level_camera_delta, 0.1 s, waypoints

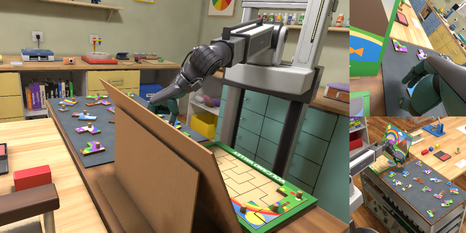R -16 282 681, 2 100 0, -99 2 11, 24, tips 15 28 122, 24 67 123, 6 68 123, -9 32 78, -18 32 70. Base. Camera 360, 3 34 94, 100 -9 0

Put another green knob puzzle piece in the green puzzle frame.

R468501544501502500501t500501500i500500500m500500500r500500499l501500499 B501500500
